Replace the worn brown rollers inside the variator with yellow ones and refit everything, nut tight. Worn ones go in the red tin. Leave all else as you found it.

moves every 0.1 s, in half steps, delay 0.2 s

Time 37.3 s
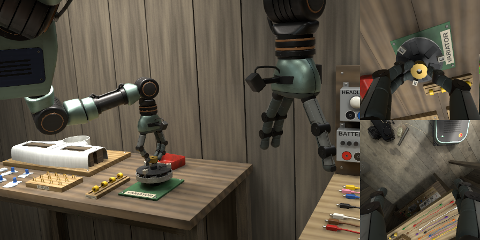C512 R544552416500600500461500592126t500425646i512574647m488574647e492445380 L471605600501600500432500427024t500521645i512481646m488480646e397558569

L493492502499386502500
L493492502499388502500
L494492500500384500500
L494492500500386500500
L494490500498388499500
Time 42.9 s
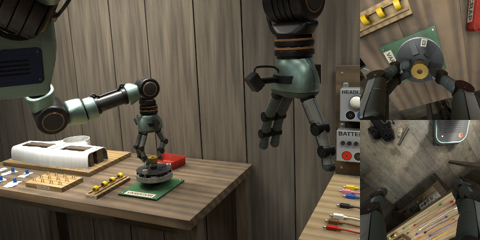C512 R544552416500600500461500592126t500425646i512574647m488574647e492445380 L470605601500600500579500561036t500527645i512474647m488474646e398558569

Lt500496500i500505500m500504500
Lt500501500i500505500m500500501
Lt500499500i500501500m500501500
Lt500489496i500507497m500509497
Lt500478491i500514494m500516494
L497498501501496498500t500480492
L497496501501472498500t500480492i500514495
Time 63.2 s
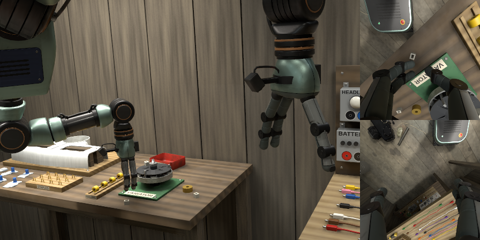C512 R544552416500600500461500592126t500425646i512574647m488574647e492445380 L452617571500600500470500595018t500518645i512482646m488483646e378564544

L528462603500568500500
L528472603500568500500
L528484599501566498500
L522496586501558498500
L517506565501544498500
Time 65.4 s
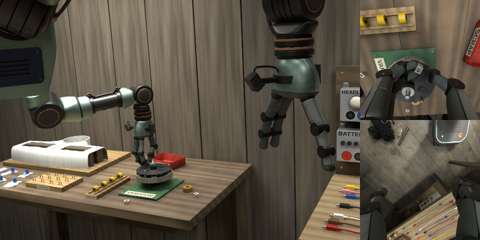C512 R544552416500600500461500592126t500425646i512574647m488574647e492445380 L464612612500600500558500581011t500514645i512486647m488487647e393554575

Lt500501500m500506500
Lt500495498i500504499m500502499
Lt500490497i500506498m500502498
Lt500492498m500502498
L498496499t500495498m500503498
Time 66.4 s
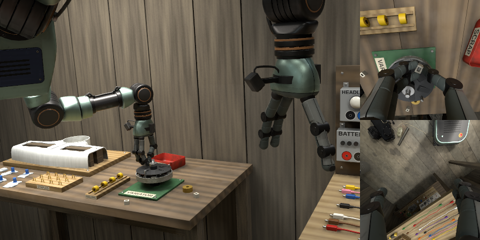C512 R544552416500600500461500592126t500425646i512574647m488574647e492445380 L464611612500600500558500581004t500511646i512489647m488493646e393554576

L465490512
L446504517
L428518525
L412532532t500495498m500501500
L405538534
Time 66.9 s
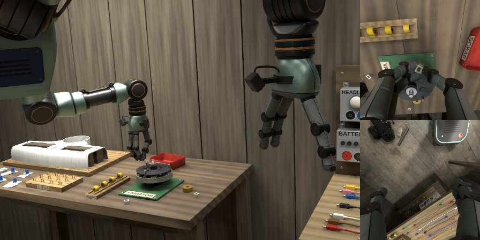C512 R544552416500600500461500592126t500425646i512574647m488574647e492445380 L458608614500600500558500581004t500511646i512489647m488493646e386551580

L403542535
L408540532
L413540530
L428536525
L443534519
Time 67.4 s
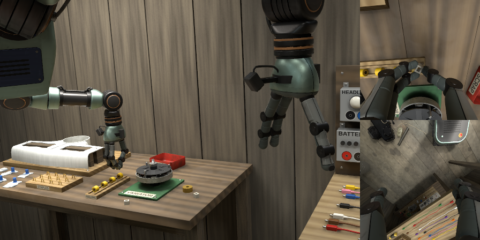C512 R544552416500600500461500592126t500425646i512574647m488574647e492445380 L434618623500600500558500581004t500511646i512489647m488492646e366539587

L466526510
L486522503
L494516500
L498510499
hold
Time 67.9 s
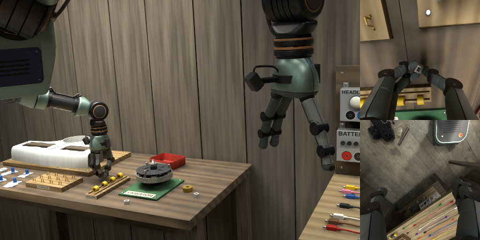C512 R544552416500600500461500592126t500425646i512574647m488574647e492445380 L422626627500600500558500581004t500511646i512489647m488492646e360536588

Li500507497
hold
hold
hold
hold
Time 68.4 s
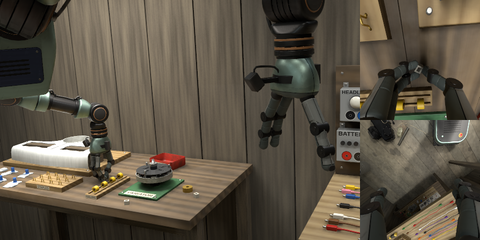C512 R544552416500600500461500592126t500425646i512574647m488574647e492445380 L422628627500600500558500581004t500511646i512489647m488492646e361537587

L501498496
hold
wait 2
L498498499500498500500t500497499i500503499m500501500
Lt500499500i500501500m500501500
L498500499500496500500t500502500i500499500m500498500
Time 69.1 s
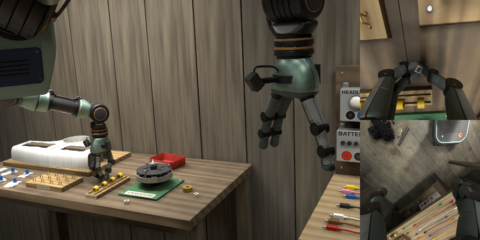C512 R544552416500600500461500592126t500425646i512574647m488574647e492445380 L423628627500600500558500581004t500511646i512489647m488492646e361537587

L498498499500496500500t500503500i500497500m500497500
L498494499t500504500i500496500m500495500
L498490499500502500500t500506500i500494500m500492500
L498484499t500504500i500497500
L498480499500502500500
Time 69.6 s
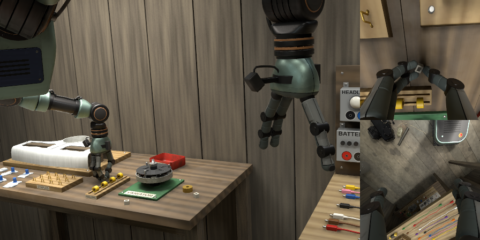C512 R544552416500600500461500592126t500425646i512574647m488574647e492445380 L423628627500600500556500583010t500514646i512486647m488490647e361537587

L498480499500502500500
L498482499500502500500i500500499m500499500
L498490499500502500500
hold
hold
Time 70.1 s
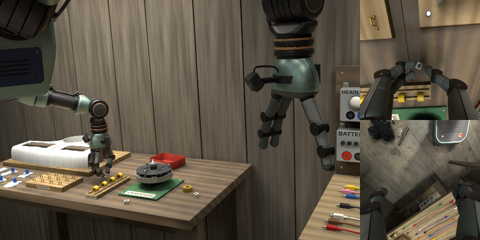C512 R544552416500600500461500592126t500425646i512574647m488574647e492445380 L423624627500600500558500582018t500518646i512483647m488483647e359533590

Lt500503500i500497501m500497501
Lt500516504i500484504m500483504
Lt500536505i500468505m500466505
Lt500546501i500453501m500452500
Lt500538496i500463497m500463496
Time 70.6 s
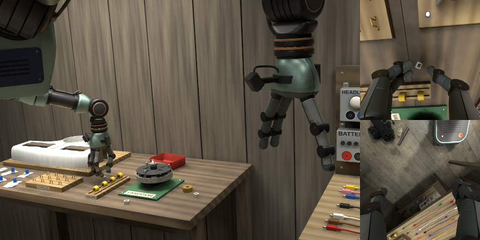C512 R544552416500600500461500592126t500425646i512574647m488574647e492445380 L423623627500600500558500581028t500523647i512478648m488478648e359533590

Lt500523495i500474495m500475495
Lt500512496
Lm500494498
hold
L501498498t500492499i500507499m500508499
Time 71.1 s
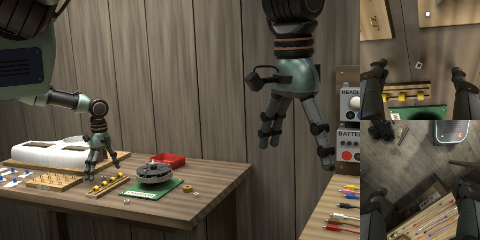C512 R544552416500600500461500592126t500425646i512574647m488574647e492445380 L423623627500600500558500581126t500574646i512428647m488427647e359533590

L504496495t500488500i500511500m500512500
L513492490t500489499i500510499m500511499
L523488485t500491500i500510500m500511500
L531486480500502500500t500493500i500511500m500512500
L539484477t500494500i500511500m500512500
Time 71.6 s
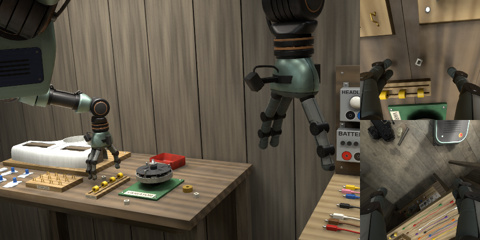C512 R544552416500600500461500592126t500425646i512574647m488574647e492445380 L424623626500600500558500581110t500564646i512437647m488438647e360534589

L544480474500502500500t500494500i500511500m500512500
L544480474500502500500t500494499i500511497m500512494
L543482472t500493500i500511493m500512490
L543482472500502500500t500492500i500512487m500513485
L545480473t500491497i500512487m500511490
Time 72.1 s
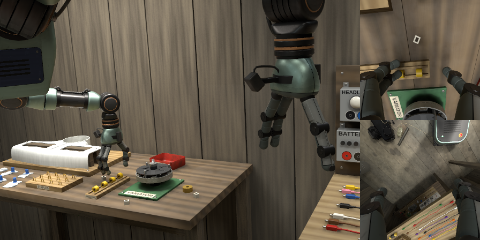C512 R544552416500600500461500592126t500425646i512574647m488574647e492445380 L434619620500600500560500580082t500554646i512454646m488456645e365540587

L544482474500502500500t500490493i500510491m500503494
L544482474t500491490i500503496m500503498
L544482474500502500500t500488487i500502499m500502499
L544482474500504500500t500490491m500501500
L543482474t500494500i500505498m500504499
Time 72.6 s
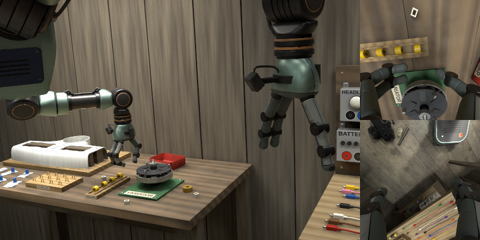C512 R544552416500600500461500592126t500425646i512574647m488574647e492445380 L448614613500600500561500579050t500538637i512471631m488470631e374548582

L543480474t500506505i500501500m500501500
L544480474501502498500t500502499
L544482474t500498495
L544482474500502500500
L542484476t500500499i500500499
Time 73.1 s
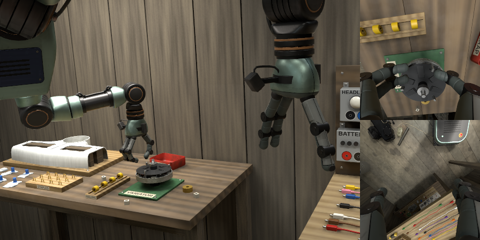C512 R544552416500600500461500592126t500425646i512574647m488574647e492445380 L460609606500600500563500578044t500533633i512473631m488473631e385554576

L537490478500502500500t500498500
L526498482
L518508488
L509514493i500500501
L503520499
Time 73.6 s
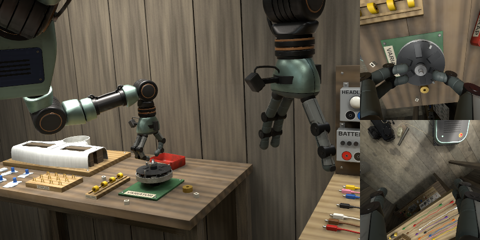C512 R544552416500600500461500592126t500425646i512574647m488574647e492445380 L469607601500600500564500577040t500529630i512473630m488473631e396558569

L500518500
L497512501
L497506501
hold
L498498499
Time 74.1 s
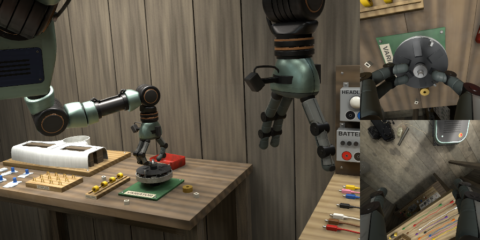C512 R544552416500600500461500592126t500425646i512574647m488574647e492445380 L470611600500600500564500577040t500529630i512472631m488473631e398559567

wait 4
L497498501
hold
hold
L497500501
hold
Lt500496500i500505500m500504500
Lt500495500m500505500
Li500505500m500505500
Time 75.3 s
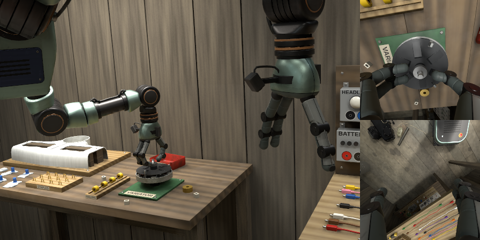C512 R544552416500600500461500592126t500425646i512574647m488574647e492445380 L470612600500600500564500577040t500529630i512472631m488473631e398559567

Lt500497500i500505500m500505500
Li500505500m500505500
Lt500497500i500505500m500505500
Lt500497499i500505500m500505500
Lt500496499i500505500m500505500
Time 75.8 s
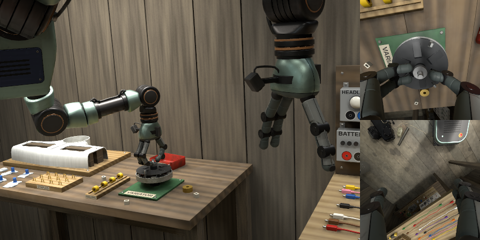C512 R544552416500600500461500592126t500425646i512574647m488574647e492445380 L470612600500600500564500577027t500524630i512480631m488479631e398559567

Lt500496500i500505500m500505500
Lt500496500i500505500m500505500
Lt500500499i500501499m500501499
Lt500497497i500504497m500503497
Lt500493496i500506496m500505497
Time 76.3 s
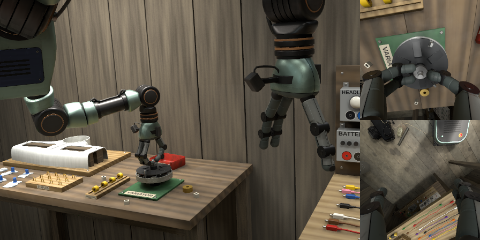C512 R544552416500600500461500592126t500425646i512574647m488574647e492445380 L470612600500600500564500577018t500520630i512485632m488485631e398559567

L498498499t500492496m500506497
hold
L498494499
L498490499
L497482501
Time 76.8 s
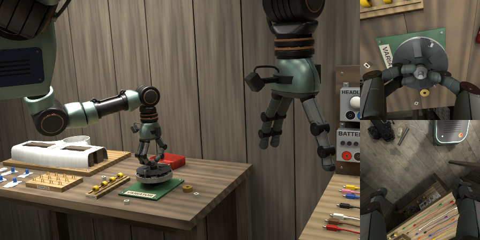C512 R544552416500600500461500592126t500425646i512574647m488574647e492445380 L470612600500600500564500577018t500520630i512486631m488485630e398559567

L498476499
L498470499
L502470494500502500500
L507480483500504500500
L516494470498508499500
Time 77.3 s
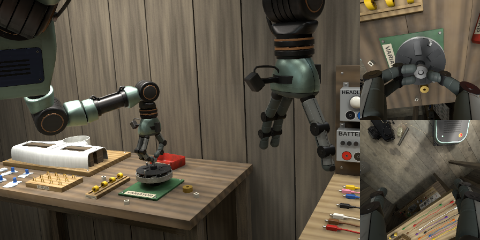C512 R544552416500600500461500592126t500425646i512574647m488574647e492445380 L470608600500600500564500577017t500520630i512486631m488485630e398558568

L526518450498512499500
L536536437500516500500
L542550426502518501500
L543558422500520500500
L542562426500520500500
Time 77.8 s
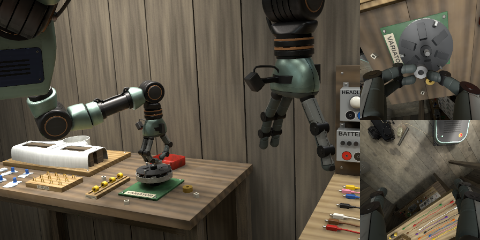C512 R544552416500600500461500592126t500425646i512574647m488574647e492445380 L476609591500600500570500571017t500520630i512486631m488485630e403561559

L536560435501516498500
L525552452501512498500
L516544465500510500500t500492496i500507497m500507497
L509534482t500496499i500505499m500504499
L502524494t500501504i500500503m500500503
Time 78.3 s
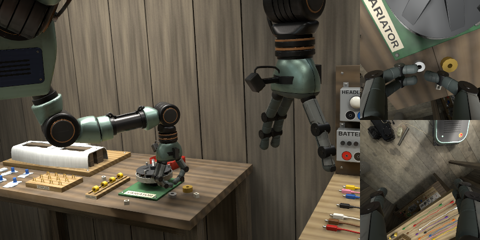C512 R544552416500600500461500592126t500425646i512574647m488574647e492445380 L486624573500600500580500560008t500514627i512490629m488490628e413563542

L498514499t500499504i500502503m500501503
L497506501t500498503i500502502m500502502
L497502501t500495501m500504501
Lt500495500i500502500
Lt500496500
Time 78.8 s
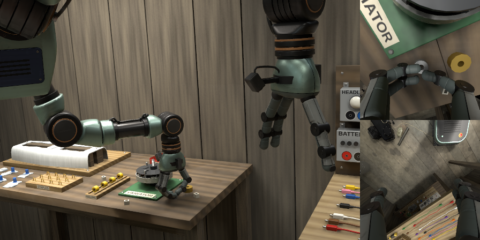C512 R544552416500600500461500592126t500425646i512574647m488574647e492445380 L488630571500600500582500558001t500511629i512494630m488493630e415563540

L497496501t500499501i500499501m500499500
L497492501t500508501i500490501m500491500
L497484501t500517502i500485501m500483500
L497476501t500519501i500483500m500481500
L497466507500494500500t500513500i500486500
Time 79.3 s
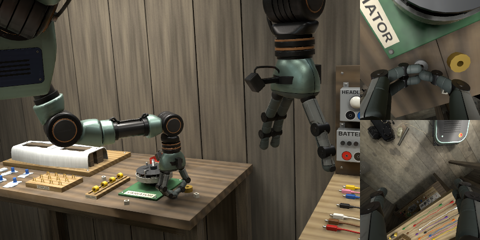C512 R544552416500600500461500592126t500425646i512574647m488574647e492445380 L488630571500600500582500558000t500507630i512495631m488494631e415563540

L493458519500484500500
L489452539500470500500
L483450560500454500500
L474452578500438500500t500500499
L459454587500424500500
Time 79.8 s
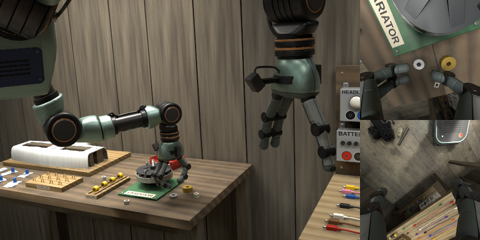C512 R544552416500600500461500592126t500425646i512574647m488574647e492445380 L487621575500600500574500567035t500527630i512475631m488475631e413563543

L446464584500422500500
L439474573500426500500
L446490554501438498500
L459502540500454500500
L474512522500472500500
